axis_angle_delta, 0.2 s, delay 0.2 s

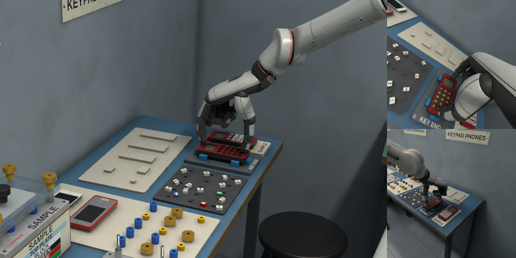R 615 -91 57, 1 0 -100, 100 10 1, 59, tips 22 11 177, 22 121 178, 8 62 105, -14 57 94, -30 56 85. Base. Camera 42 1292 705, 40 -83 -38, -89 -45 5

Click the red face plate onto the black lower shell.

position: 0.0 0.0 -0.3; rotation: 0.19 0.98 0.01 0.5; gripper: 5.8; thumb: 0.0 0.1 0.0; index: 0.0 -0.1 0.0; middle: 0.0 0.0 0.1; ring: -0.1 0.0 0.0; little: 0.0 0.0 0.0
base: 0.0 0.0 0.0
